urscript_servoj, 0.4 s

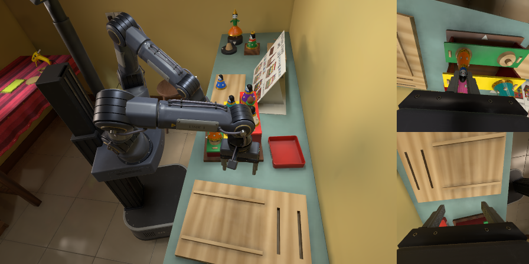R joints 39 24 29 82 -32 75 -73, 469 -409 1022, 0 1 -100, -93 36 0, 86. L joints -71 51 -30 93 -4 40 39, 420 -144 973, 34 -7 -94, 20 98 0, 17. Torso joints 515. Base. Camera 362 -833 1670, -1 69 -72, 99 -11 -12
servoj([0.6795, 0.4161, 0.5137, 1.4306, -0.5571, 1.3053, -1.2714]) # right
rq_move(55) # right
servoj([-1.2436, 0.8826, -0.5237, 1.6175, -0.0688, 0.7006, 0.6881]) # left
rq_move(215) # left
set_torso([0.515])
set_base([0.000, 0.000, 0.0000])

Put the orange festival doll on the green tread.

servoj([-1.2323, 0.8974, -0.5164, 1.6185, -0.0617, 0.6886, 0.6894]) # left
rq_move(180) # left
set_base([0.000, 0.000, 0.0005])
